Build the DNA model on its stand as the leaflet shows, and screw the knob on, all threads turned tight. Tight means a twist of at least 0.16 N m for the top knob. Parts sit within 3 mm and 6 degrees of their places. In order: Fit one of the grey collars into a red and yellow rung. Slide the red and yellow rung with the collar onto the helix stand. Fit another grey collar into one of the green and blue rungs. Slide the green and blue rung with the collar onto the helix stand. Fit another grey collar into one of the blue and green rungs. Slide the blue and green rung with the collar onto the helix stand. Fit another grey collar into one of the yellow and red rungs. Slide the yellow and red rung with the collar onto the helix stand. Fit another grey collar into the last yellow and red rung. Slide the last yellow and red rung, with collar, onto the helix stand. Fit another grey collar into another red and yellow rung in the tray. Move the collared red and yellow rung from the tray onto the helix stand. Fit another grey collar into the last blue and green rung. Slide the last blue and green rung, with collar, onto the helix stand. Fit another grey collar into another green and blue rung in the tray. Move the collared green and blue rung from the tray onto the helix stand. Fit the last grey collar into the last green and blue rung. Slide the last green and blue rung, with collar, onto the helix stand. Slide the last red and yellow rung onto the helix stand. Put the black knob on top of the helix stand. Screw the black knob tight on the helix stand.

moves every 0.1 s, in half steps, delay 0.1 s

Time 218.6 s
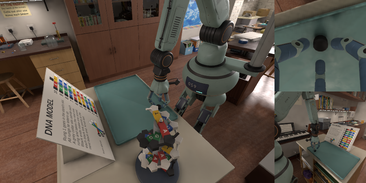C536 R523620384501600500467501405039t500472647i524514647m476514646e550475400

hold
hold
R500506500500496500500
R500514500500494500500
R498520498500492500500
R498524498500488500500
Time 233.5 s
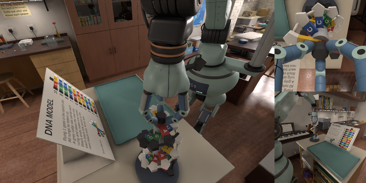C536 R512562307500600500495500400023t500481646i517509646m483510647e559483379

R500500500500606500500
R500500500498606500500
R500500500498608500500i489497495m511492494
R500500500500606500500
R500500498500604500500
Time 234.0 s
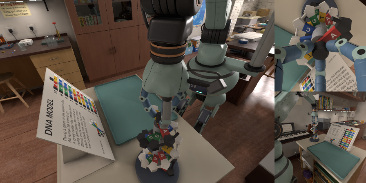C536 R512562307500600500412500452023t500481646i517509646m483510647e559483379

R500500500500606500500
R500500500498608500500
R500500500498606500500
R500500500500608500500
R500500500500606500500
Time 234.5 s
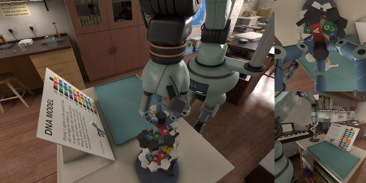C536 R512562307500600500413500549023t500481646i517510646m483510647e559483379

R500500500500606500500
R500498500500606500500
R500498500500604500500
R500500500500590500500
R500500500500568500500
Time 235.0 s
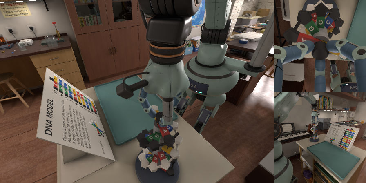C536 R512562307500600500502500600023t500481646i517510646m483510647e559483379

R500498500500538500500
R500498500500512502500t500506498i491498497m509493496
Rt500504498i493499497m508494496
hold
Rt500503499i494499498m506496497
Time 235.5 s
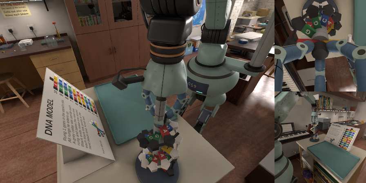C536 R512562307500600500526500596023t500480646i517510646m482510647e559483379

Rt500501499i498499499m502498499
R500498498500496500500t500499500i501500500m499500500
R500498498500472500500t500497500i503502500m497501500
R500498500500446500500t500497500i503502500m497502500
R502500500500422500500
R502502500500402500500m498502500
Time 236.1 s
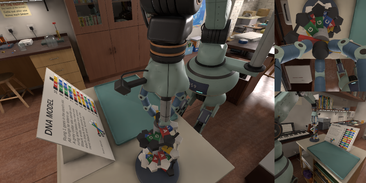C536 R512562307500600500506500600029t500478646i519511646m480511647e559483379

R500500500500396500500t500499500i501500500
R500498500500394500500i501500500
R500498500500394500500t500499501
R500500500502392500500
R500500500502394500500
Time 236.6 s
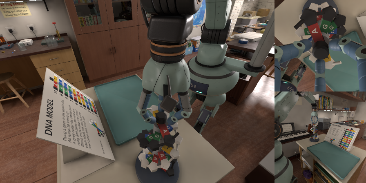C536 R512562307500600500420500560033t500476646i521512646m478513647e559483379

R500500500500392500500
R500500500500392500500
R500500502500396500500
R500500500500394500500
R500500500502394500500
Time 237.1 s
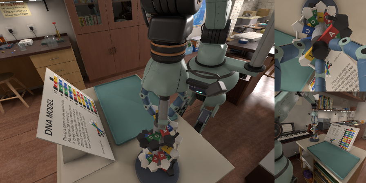C536 R512562307500600500410500456033t500475647i521512646m478513647e559483379

R500500500502392500500
R500500500500392500500
R498500502500392500500
R498500502500392500500
R500500500502394500500
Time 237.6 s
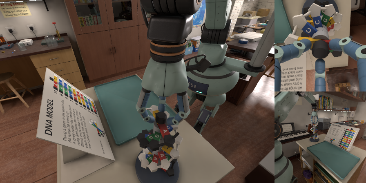C536 R512562307500600500481500402033t500475647i521512646m478513647e559483379

R500500500502392500500
R500500500500394500500
R500500500500394500500
R500500500500394500500
R500500500500394500500
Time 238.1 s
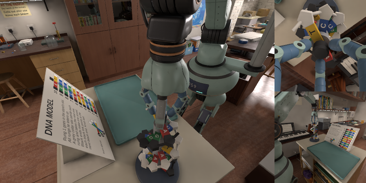C536 R512562307500600500573500432033t500475647i521512646m478513647e559483379

R500500500500394500500
R500500500500392500500
R500500498500394500500
R500500498500396502500
R500500500500412502500
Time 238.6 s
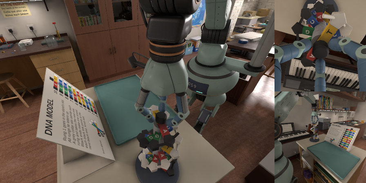C536 R512562307500600500596500527033t500475647i521512646m478513647e559483379

R500500500500434500500
R500500500500464500500
R500500500500488500500
R500500500500498500500
R500500500
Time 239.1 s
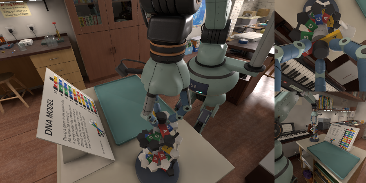C536 R512562307500600500571500571033t500475647i521512646m478513647e559483379

Rt500506500i496498501m505497500
hold
R500502500t500506500i496498500m505497500
R500504500i494497500m505497500
R500504500500504500500t500502499i496498499m503498499
R500502500500526500500t500505497i493496496m507496496
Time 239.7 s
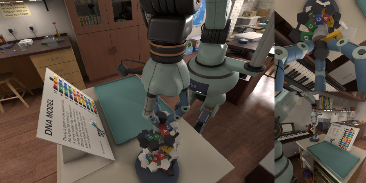C536 R512562307500600500571500570025t500481647i518511647m482510647e559483379

R500502500500554500500t500509496i489493494m511494494
R500500500500580500500t500510496i487493494m512493494
R500500502500598500500
R500500502500604500500i487494494m510493494
R500500502500606498500i488495494
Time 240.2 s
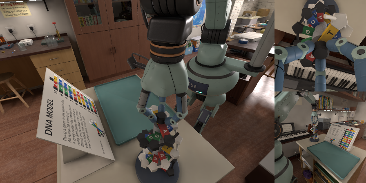C536 R512562307500600500598500520022t500481647i518509647m483510647e559483379

R500502500500606498500
R500502500500606500500
R502502500500608500500
R502500500500608500500
R500500500500606500500
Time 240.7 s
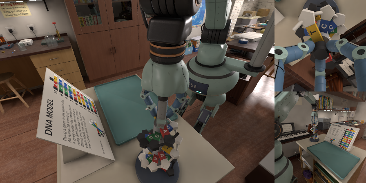C536 R512562307500600500576500435022t500481647i517510647m483510646e559483379

R500500500500606500500
R500500500498608500500
R500500500498606500500
R500500500500608500500
R500500498500606500500
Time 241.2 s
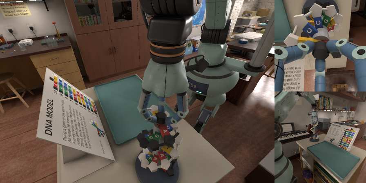C536 R512562307500600500475500403022t500482647i517510646m483510646e559483379

R500500498500606500500
R500500498498606500500
R500500498498606500500
R500500500500606500500
R500500500500608500500
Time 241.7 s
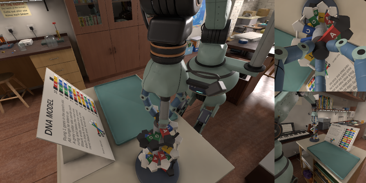C536 R512562307500600500405500469022t500482647i517510646m483510646e559483379

R500500500500606500500
R500500500500606500500
R500500500500606500500
R500500500500608500500
R500500500500606500500t500509496m510492495
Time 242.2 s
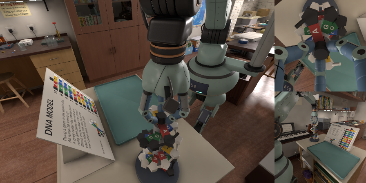C536 R512562307500600500424500565022t500482647i517510646m483510646e559483379

R500500500500606500500
R500500500500604500500
R500500500500588500500
R500500500500568500500
R500500500500538500500
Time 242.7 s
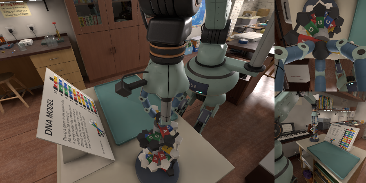C536 R512562307500600500502500600022t500482646i517510646m483510646e559483379

hold
hold
hold
R502498500t500505498i494497498m505496498
R502498500502496500500t500501500i500499500m501500500
R500498500502474500500t500498500i502501500m498501500
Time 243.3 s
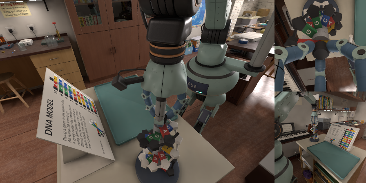C536 R512562307500600500526500597023t500481647i517510647m483510646e559483379

R500500500500446500500t500496500i503502500m496502500
R500500502500420500500t500496499i503502499
R500500502500402500500
R500500500500394500500t500498500
R500500500500394500500t500498500
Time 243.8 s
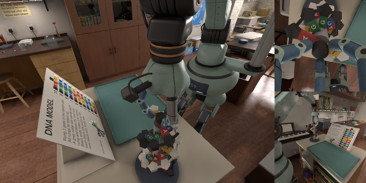C536 R512562307500600500469500595032t500477646i521512646m479512647e559483379

R502498500500396500500
R500498500500394500500
R500498500500392500500
R500500500500392500500
R500500500500394500500
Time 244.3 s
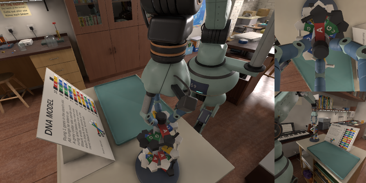C536 R512562307500600500406500534034t500475646i522513646m478512647e559483379

R500500500500394500500
R500500500500394500500
R500500500502394500500
R498500502502394500500
R498500500500396500500
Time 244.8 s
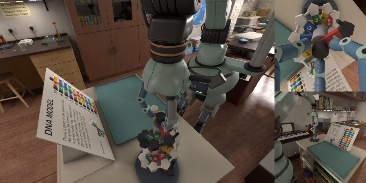C536 R512562307500600500429500430034t500475646i522513646m478512647e559483379

R500500500500394500500
R500500500500394500500
R500500500500392500500
R500500502502394500500
R500500500502394500500
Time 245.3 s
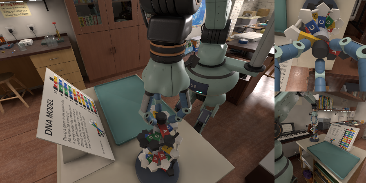C536 R512562307500600500512500401034t500475646i522513646m478512647e559483379

R500500500500394500500
R500500500500394500500
R500500500500392500500
R500500498500394500500
R500500500500394500500
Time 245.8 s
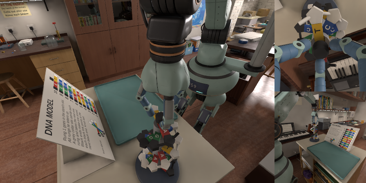C536 R512562307500600500594500467034t500475646i522513646m478512647e559483379

R500500500500392500500
R500500500500396500500
R500500500500412500500
R500500500500432502500
R500500500500462502500
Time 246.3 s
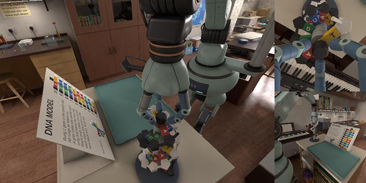C536 R512562307500600500582500557034t500475646i522513646m478512647e559483379

R500500500500486500500
hold
R500500500
Rt500504500i497498500m505498500
R500502500
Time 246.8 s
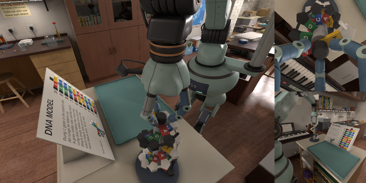C536 R512562307500600500570500571034t500475646i522513646m478512647e559483379

Rt500504501i497498501m505498500
R500502500t500504500i496498500m505497499
R500502500500506500500t500505500i496498500m500500499
R500502500500528500500t500501500i499500500m501499500
R500502500500554500500t500504499i495497498m506496498
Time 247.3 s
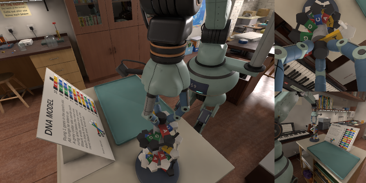C536 R512562307500600500574500567025t500480647i518510647m482511647e559483379

R500500500500580500500t500507497i491495496m510493496
R500500502500598500500i491496496m509494496
R500500502500604500500t500507496i490496495m509494495
R500500502500608500500t500508496i490496495m510493495
R502502500500606500500t500509496i489495495m511492494
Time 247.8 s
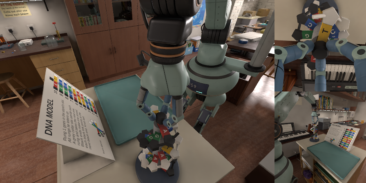C536 R512562307500600500600500491023t500480647i517509646m483510647e559483379

R502502500500608500500
R500502500500608500500i490496495
R500502500500606500500
R500500500500606500500
R500500500500606500500
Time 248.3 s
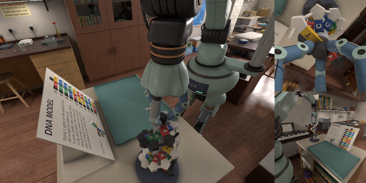C536 R512563307500600500545500411023t500481646i517509646m483510647e559483379

R502500500498608500500
R502500500498606500500
R500500500500608498500
R500500498500606498500
R500500498500608500500
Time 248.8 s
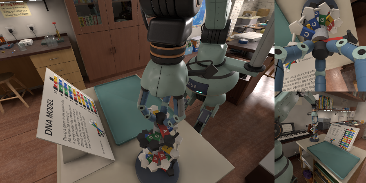C536 R512563307500600500447500415023t500481646i517510646m483510647e559483379

R502500498500608500500
R502500498500606500500
R500500500498604500500
R500500500498606500500
R500500498500608500500
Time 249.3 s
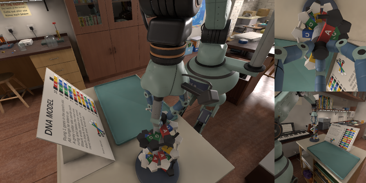C536 R512563307500600500401500490023t500481646i517510646m483510647e559483379

R500500498500608500500
R500500500500606500500
R500500500500604500500
R500500500500606500500
R500500500500608502500
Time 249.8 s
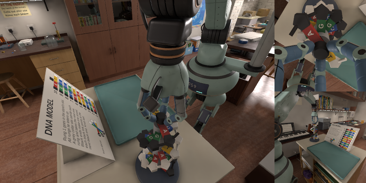C536 R512563307500600500447500585023t500481646i517510646m483510647e559483379

R500500500500604502500
R500500500500588500500
R500500500500568500500
R500500500500538500500
Rt500507497i490497497m509492495
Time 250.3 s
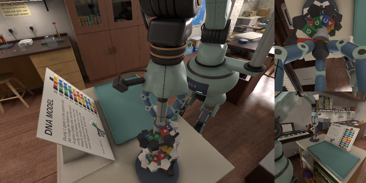C536 R512563307500600500521500598023t500481646i517510646m483510646e559483379

Rt500505498i492498498m508493496
hold
Rt500504498i494498498m506495497
Rt500502499i498499499m502498499
R500498500500496500500t500499500i501500500m499501500
R500498500500472500500t500497500i503502500m497502500
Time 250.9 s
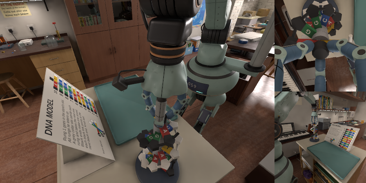C536 R512563307500600500526500597024t500480647i518510647m483510647e559483379

R500500500500444500500t500496500i504502500m497502500
R500500500500416500500
R502500500500396500500i501501500m498501500
R502500500500392500500t500499500
R500498500500390500500
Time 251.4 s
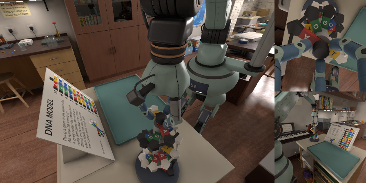C536 R512562307500600500457500590032t500476647i521512647m479512647e559483379

R500498500500388500500
R500498500500390500500i501500500
R500500500500388500500
R500500500500390500500
R500500500500388500500
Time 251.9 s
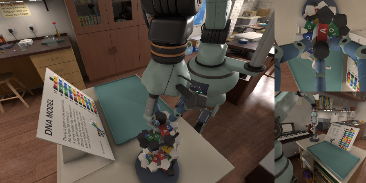C536 R512562307500600500400500507033t500475647i522513647m479512647e560483379

R498500500500388500500
R498500500500390500500
R500500500502392500500
R500500502502390500500
R500500500500388500500
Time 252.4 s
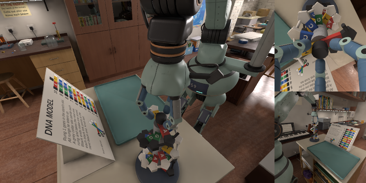C536 R512562307500600500445500417034t500475647i522513647m479512647e559483379

R500500500500388500500
R500500500500390500500
R500500500500408500500
R500500500500430500500
R500500500502460500500
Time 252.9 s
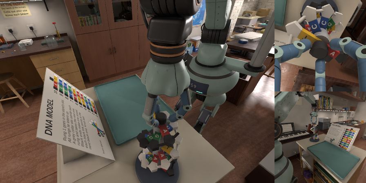C536 R512562307500600500536500407034t500475647i522513647m479512647e559483379

hold
R500500500500498500500
hold
hold
R500502500t500505500i495497500m504497500
hold
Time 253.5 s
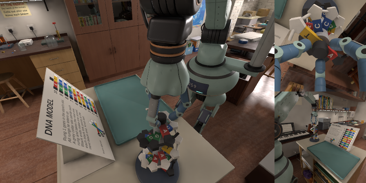C536 R512562307500600500547500412034t500475647i522513647m479512647e559483379

R500504500t500505500i495497500m505497500
R500502500500504500500t500501500i495497500m505498500
R500502500500526500500t500501499i498499499m502499499
R500500500500552500500t500507497i491495495m509495495
R500500500500576500500t500514494i484492491m516490491
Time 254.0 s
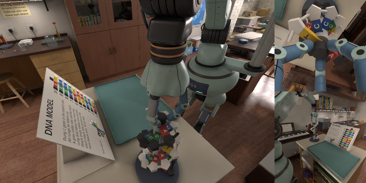C536 R512562307500600500539500408025t500479647i518510648m482511647e559483379

R500500500500590500500t500517492i479489488m520487488
R500498500500598500500t500515493i481491490m517488490
R500500500500600500500t500516492i479490488m519487488
R500500500500602500500m519486488
R500500500500602500500
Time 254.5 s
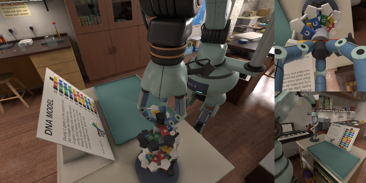C536 R512563307500600500466500406022t500481646i517509646m484510646e559483379

R500500500498600500500t500515493
R500500500498600500500
R500500500500602500500
R500500500500600500500
R500500500500600500500
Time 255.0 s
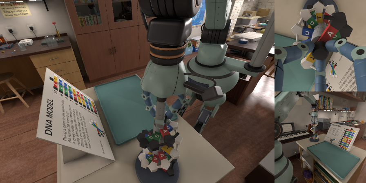C536 R512563307500600500403500474022t500481646i516509646m484510646e559483379

R500500500500596500500
R500500500500584500500
R500500500500564500500i479491489m518486488
R500500500500536500500
Rt500510496i485495493m513489493
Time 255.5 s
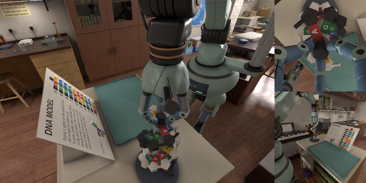C536 R512563307500600500417500556022t500481646i516509646m483510646e559483379

hold
hold
R502500500500514500500t500511495m513489492
R502500500500528500500
R500500500500522500500i485493492m514488491
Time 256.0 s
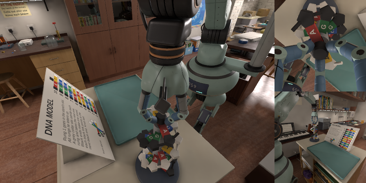C536 R512563307500600500427500568022t500481646i516509646m483510647e559483379

Rt500513494i483492491m516487490
Rt500512495i485493493m515489492
Rt500511495i486494493m514489492
R502500500500502500500
R502500500500516500500
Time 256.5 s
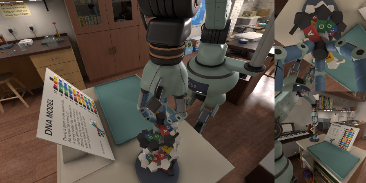C536 R512563307500600500434500575022t500481646i516509646m483509646e559483379

R502500500500526500500t500512495i485493493
R500500500500520500500t500513494i483492491m517488490
Rt500515493i481491490m518487489
Rt500513494i483492491m517488490
R502500500t500511495i486494493m514489492
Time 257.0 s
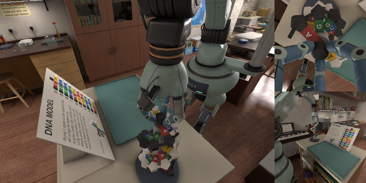C536 R512563307500600500444500583022t500481646i516509646m483509646e559483379

R502500500500502500500
R502500500500516500500t500512495
R502500500500528500500t500513494i483492491m517488490
R500500500500520500500t500515493i481491490m518487489
Ri480490489m519486488
Rt500513494i483492491m516487490
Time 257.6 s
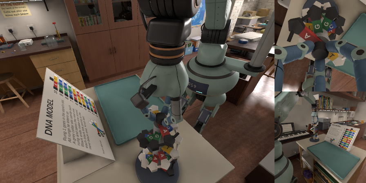C536 R512563307500600500456500590022t500481646i516509646m483509646e559483379

Rt500511495i486494493m514489492
R502500500500504500500
R502500500500516500500
R502500500500526500500t500512495
R502500500500520500500t500513494i483492491m517488490
